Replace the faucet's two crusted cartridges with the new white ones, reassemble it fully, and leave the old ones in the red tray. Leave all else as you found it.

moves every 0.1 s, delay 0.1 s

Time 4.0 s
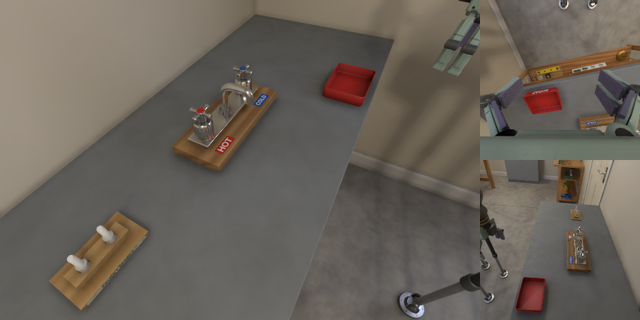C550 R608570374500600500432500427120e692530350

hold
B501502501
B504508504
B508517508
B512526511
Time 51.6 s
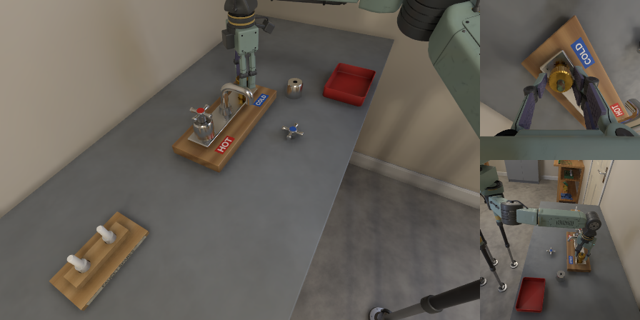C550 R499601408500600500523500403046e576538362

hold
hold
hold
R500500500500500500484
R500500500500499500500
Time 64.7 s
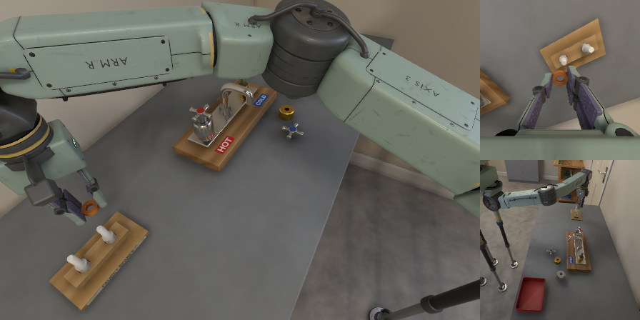C550 R433591302500600500417500445025e518542329

hold
hold
hold
R503505494
R505510490
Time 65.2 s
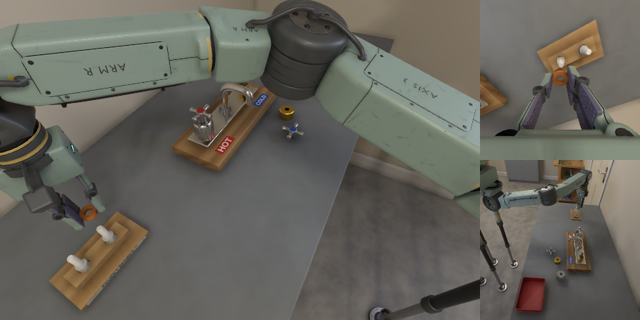C550 R433592301500600500417500445025e519542330

R504513492
R502513497
R500512500
R500512501
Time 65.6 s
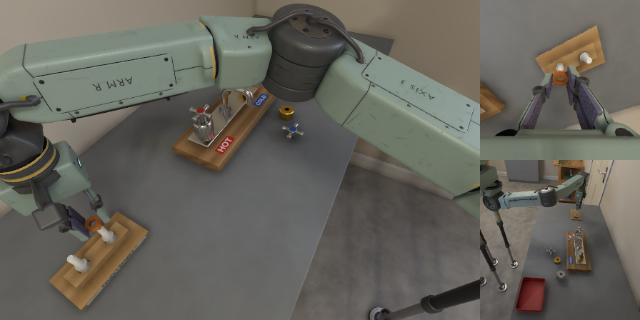C550 R435597298500600500417500445025e519544331

R500512501
R500513501
R500514500
R500516500
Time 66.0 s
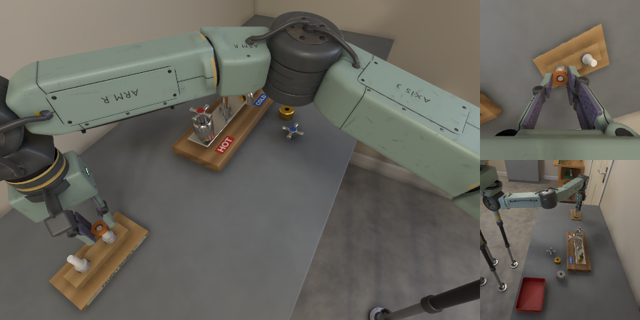C550 R435602298500600500417500445025e519547332

R500515500
R500512500
R500506500
hold
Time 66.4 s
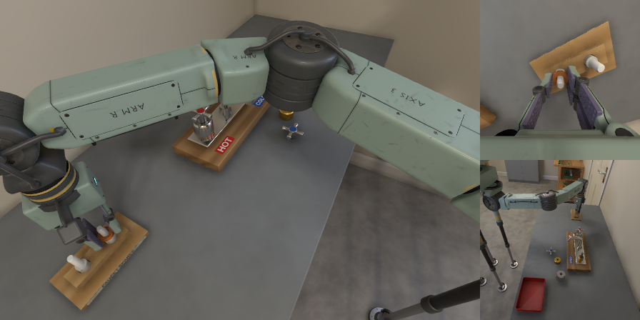C550 R435608298500600500417500445025e519549332

hold
R500500500500500500511
hold
hold
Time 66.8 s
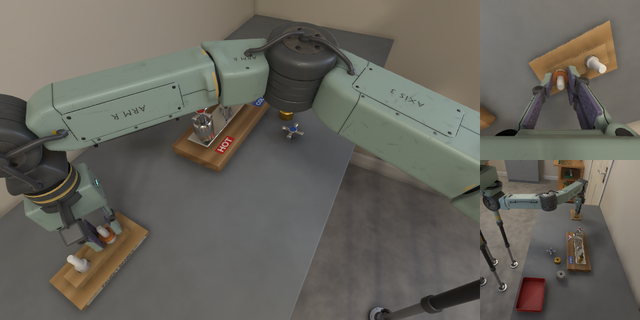C550 R435608298500600500417500445029e519549332

hold
R500499500
R500494500
R500487500
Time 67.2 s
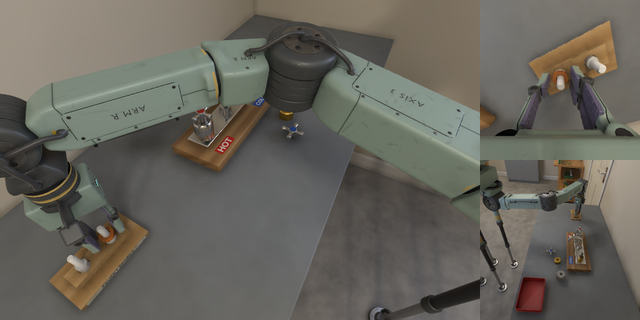C550 R435607298500600500417500445036e519549332

R500478500
R501472501
R507471511
R515474525500502500500
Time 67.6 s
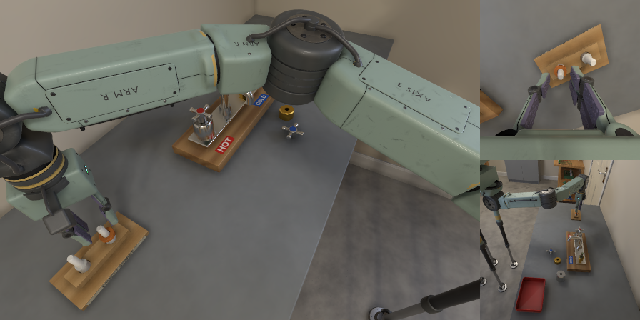C550 R436597300500600500417500445036e520544332

R521479537
R526481544500503499500
R528485548500503499500
R528487549500503500500
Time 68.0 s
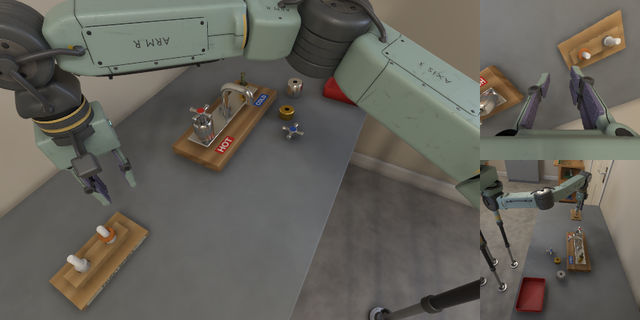C550 R446589317500600500414500448036e532540343

R528489548500502500500
R529489548500502499500
R529490548500503499500
R529491549
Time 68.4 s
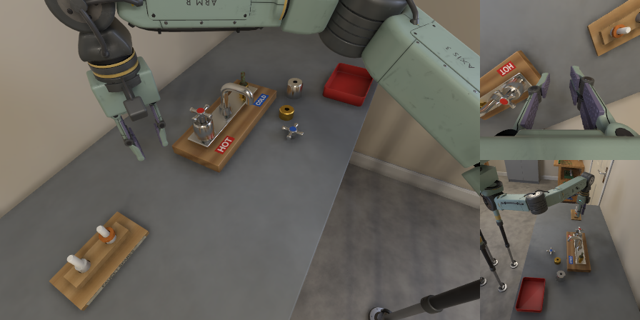C550 R458584338500600500413500451036e546538352

R529492550500502500500
R528493549500503500500
R528495549500503499500
R529495549500503499500
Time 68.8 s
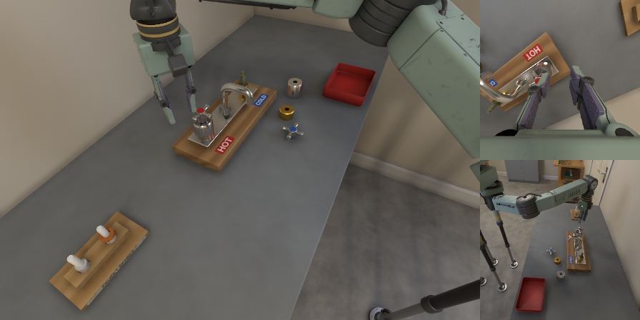C550 R470581359500600500411500454036e559537357

R528496548501503500500
R529497548501503500500
R529498549
R528500549500502500500
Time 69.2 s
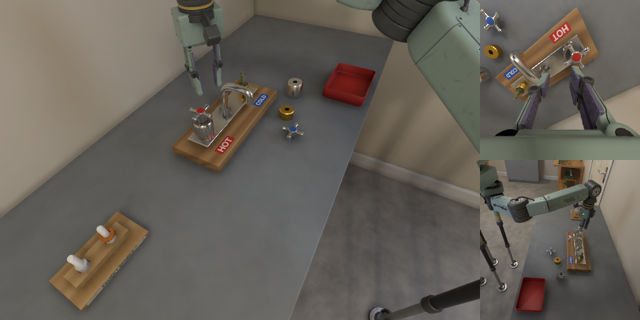C550 R482580379500600500409500458036e568538360

R528502549500503500500
R529504549501503500500
R527508546501503499500
R523512540
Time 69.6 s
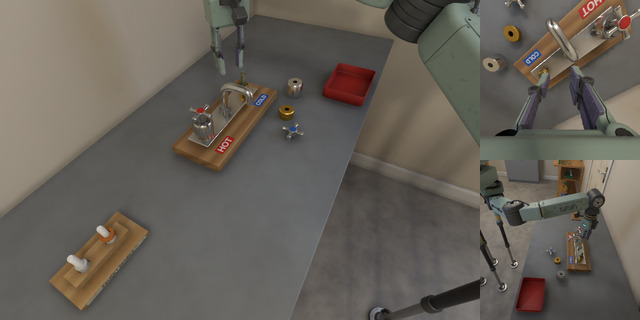C550 R494581400500600500408500462036e573540362

R516516528500502500500
R509517516
R504511507501501500500
hold
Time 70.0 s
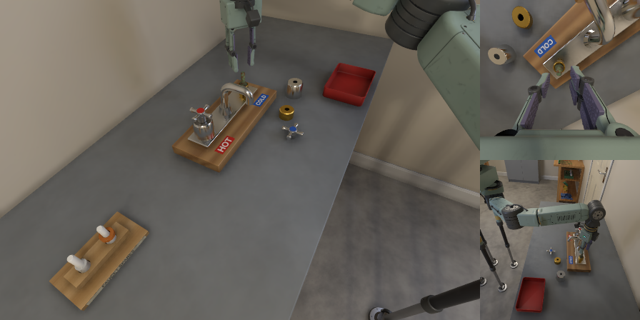C550 R499588408500600500407500463036e575543363

hold
hold
R500507500500500500491
R500514500
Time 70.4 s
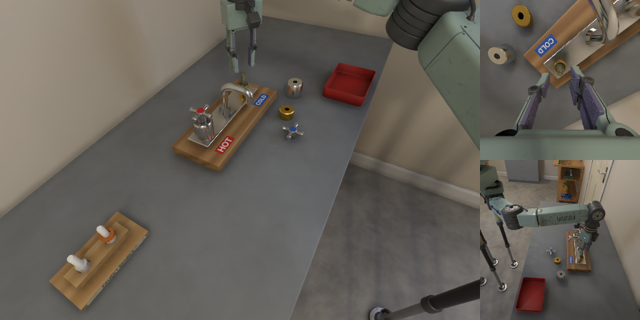C550 R499588408500600500407500464035e575543363

R500520500
R500520499
R500515499
R500509500
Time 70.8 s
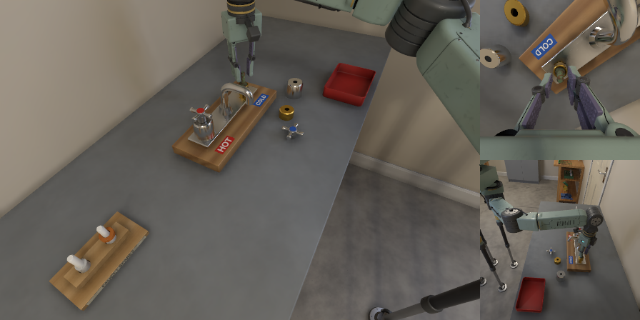C550 R499596408500600500407500464027e577547364

R500504501
hold
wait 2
R500500499500500500473
hold
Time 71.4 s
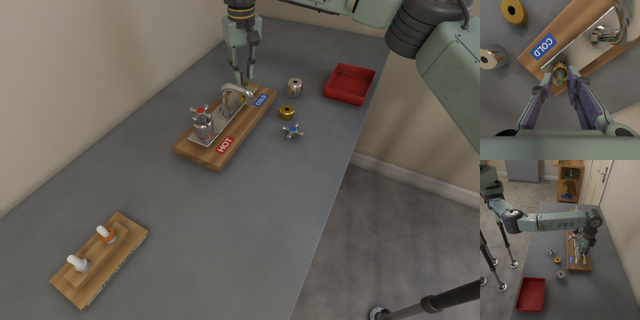C550 R499597408500600500407500464027e577548364

R500500500
hold
hold
hold
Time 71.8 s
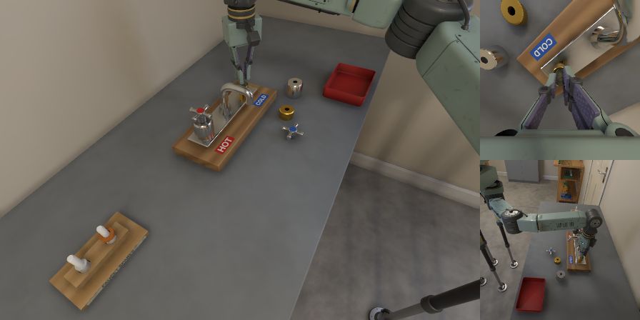C550 R499597408500600500407500464010e577548364

hold
hold
hold
hold
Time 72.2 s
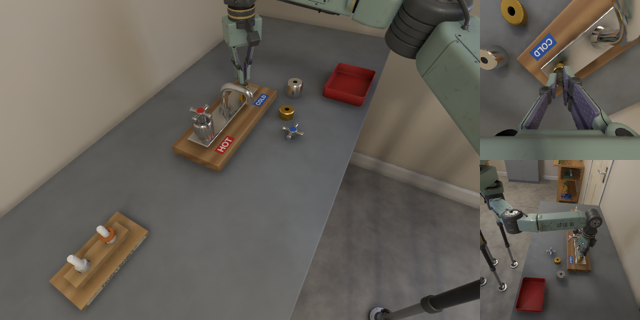C550 R499597408500600500407500464008e577548364

R499499500500513500500
R500499500500537500500
R500498500500554500500
R500498500500559500500
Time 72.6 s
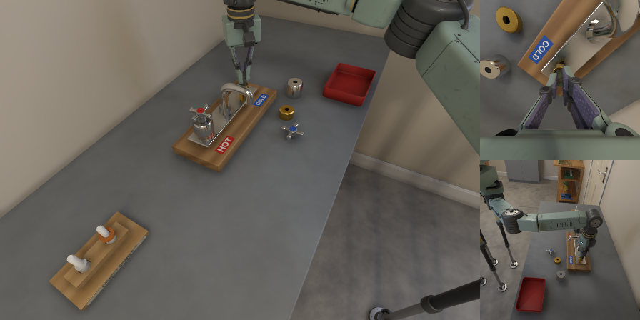C550 R499597408500600500400500497008e577547364

R499497499500560500500
R499497499501560500500
R499497500501560500500
R499496500500560501500
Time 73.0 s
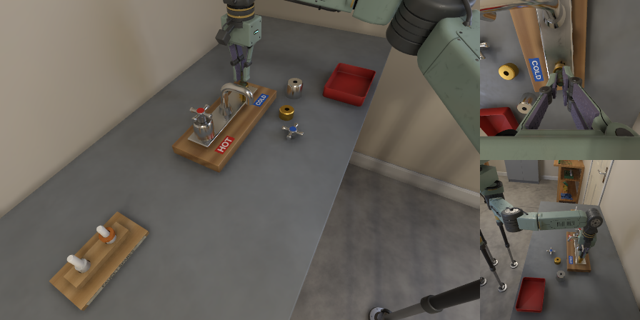C550 R499596408501600500432501574008e576545363

R499496500500561501500
R499496500501561501500
R499496500501561500500
R499495501500562500500
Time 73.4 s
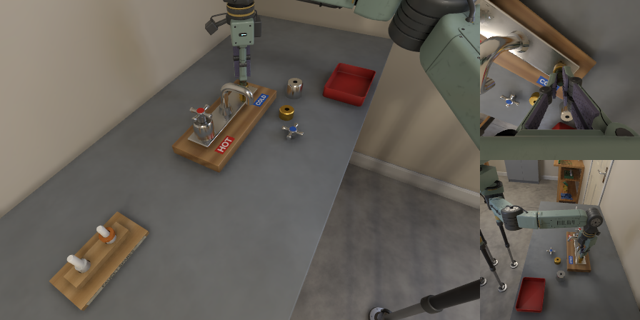C550 R499596408500600500513500599008e576543363

R499495501500561501500
R500495501501561501500
R500495500501561500500
R500495501500561500500
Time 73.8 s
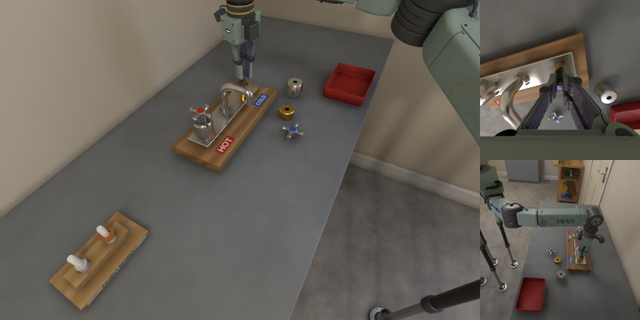C550 R498595408500600500585500553008e576540362

R500494500500560500500
R500494501500561500500
R500494500500560500500
R500493500500561500500
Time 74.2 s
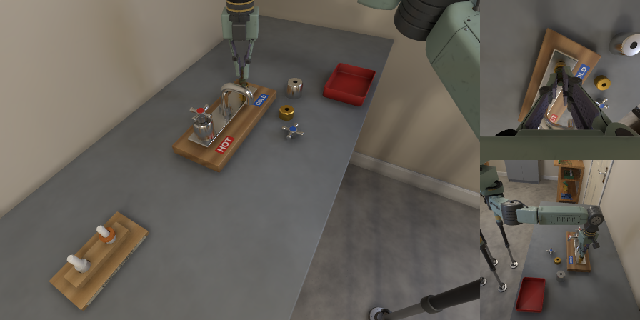C550 R498593408500600499595500469008e575537361

R500490500501551500500
R500485500500537500500
R500486500500521500500
hold
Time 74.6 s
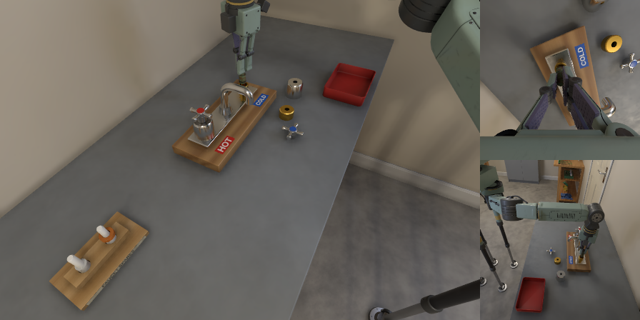C550 R498588408500600500558500418008e575533360

R500499500
hold
hold
R512496502500491500500
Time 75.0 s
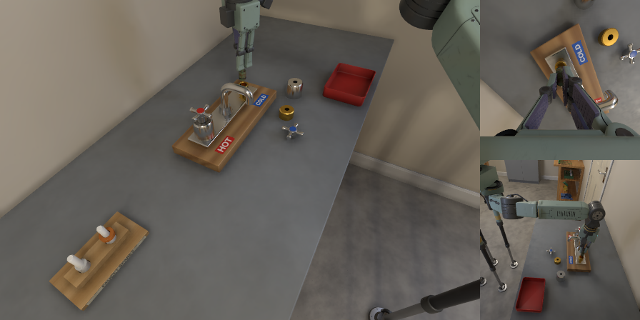C550 R498588408500600500555500416008e574533360

R526493505500483500500
R543495508500477500500
R552500509499474500500
R556504510499473500500
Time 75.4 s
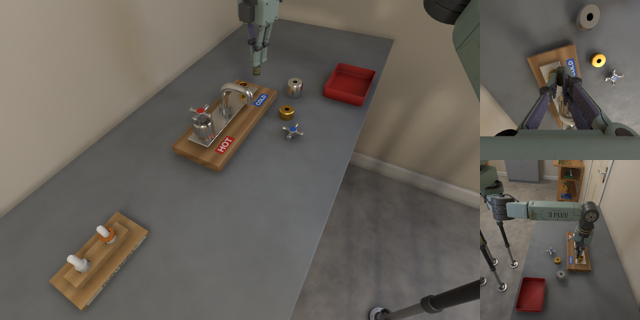C550 R514586411500600500577501437008e589531360

R557505511499473500500
R557507511500473499500
R557509510500473499500
R556511510500473500500
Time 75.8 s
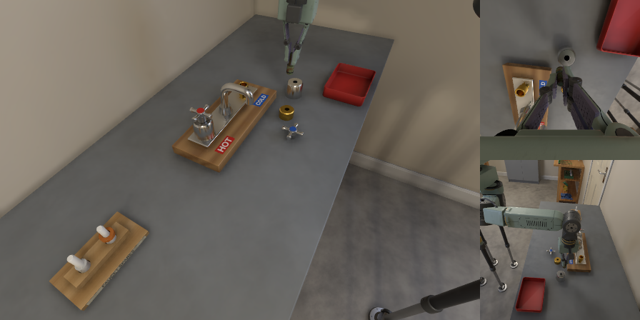C550 R538589415500600500596500471008e608533358

R555513510500473500500
R555516510500473500500
R551518510500474499500
R543523508499475499500
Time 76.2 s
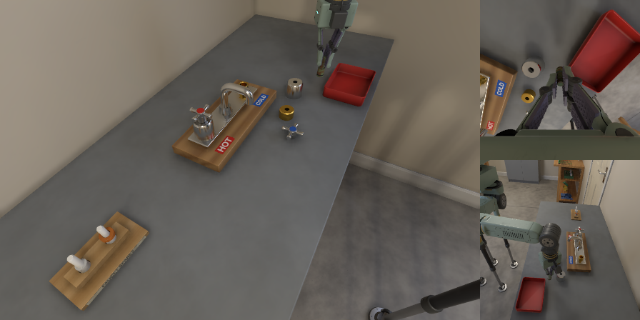C550 R561595420499600500600501510008e624538355

R533526506500477499500
R517525503500486500500
R506521501
R500514500
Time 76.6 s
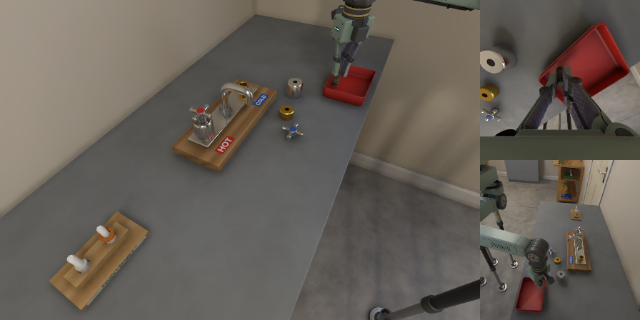C550 R570605421500600500595500531008e629544354

R500507500
R500503500
hold
hold
R500501500500500500518
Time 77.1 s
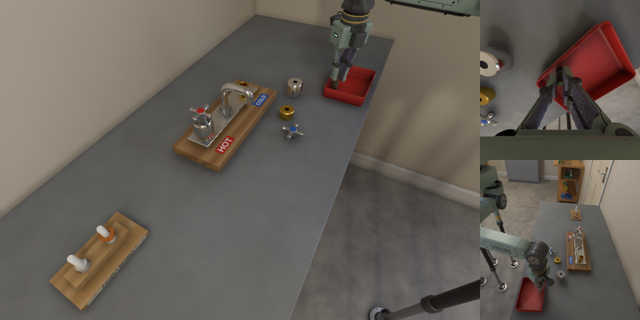C550 R570607421500600500595500531008e629545354

hold
hold
hold
hold
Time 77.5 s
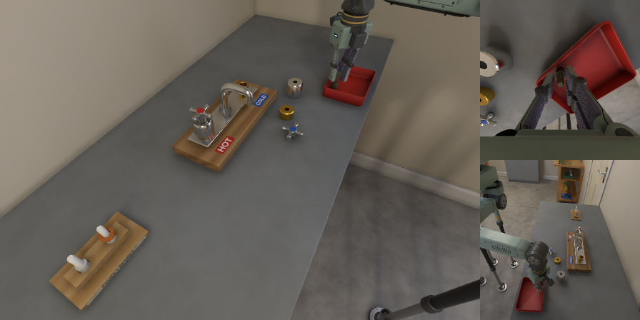C550 R570607421500600500595500531026e629545354

hold
R500497500
R500493500
R500487500
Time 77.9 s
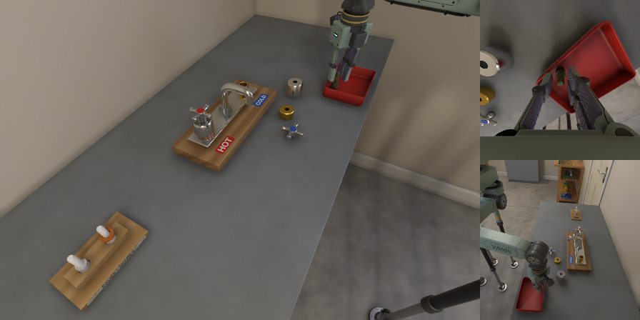C550 R570606421500600500595500531026e629544354

R500482500
R496475497
R489469491
R479469482
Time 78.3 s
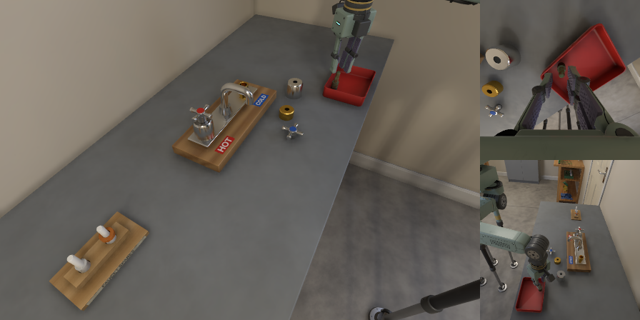C550 R568596420500600500595500531026e628539353

R470472472
R463479466
R460484464
R458488463
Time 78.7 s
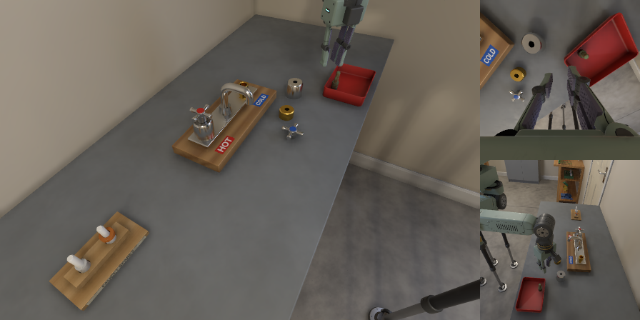C550 R553587407500600501595500531026e625532352

R458490463
R459492463e483502508
R459494462e481506510
R459496463
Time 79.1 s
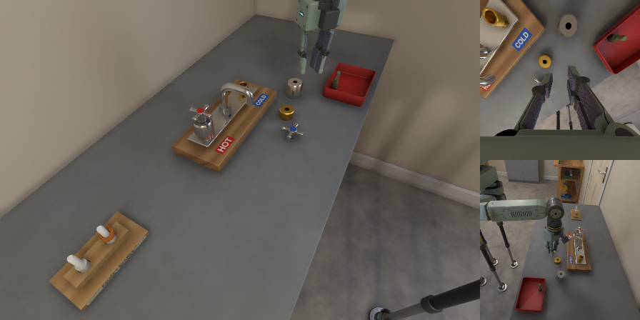C550 R536583391500600500595500531026e618531354

R458496462
R458497462
R457498461e469506511
R458498462e466510512
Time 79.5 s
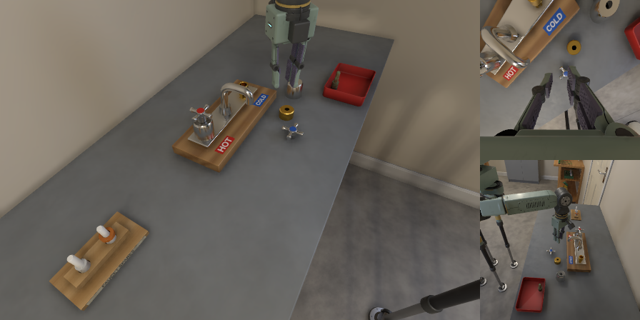C550 R518582374500600500595500531026e606530357

R458500463e464504508
R458500462
R458500462
R459501463
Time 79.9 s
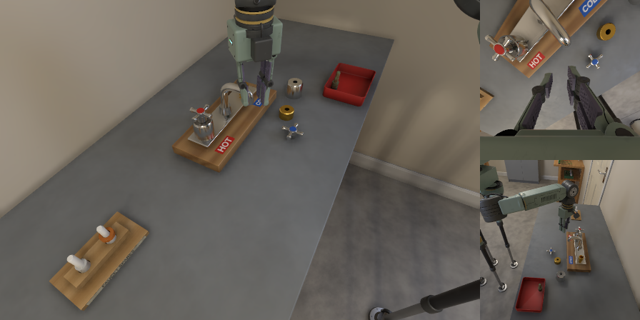C550 R501581358500600500595500531026e590529359

R458502462
R458502462e455507499
R457502462e451514499
R459504463e453511495
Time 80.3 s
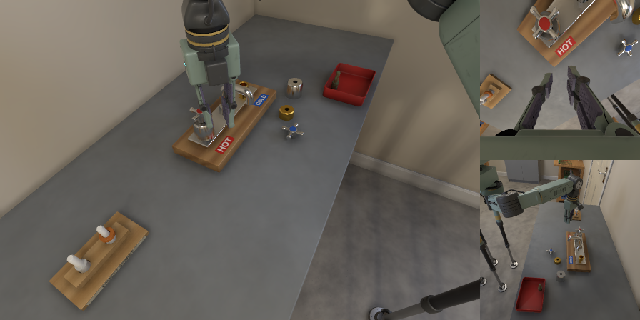C550 R483582342500600500595500531026e571531358

R458504462
R459505463
R458506462
R458507462
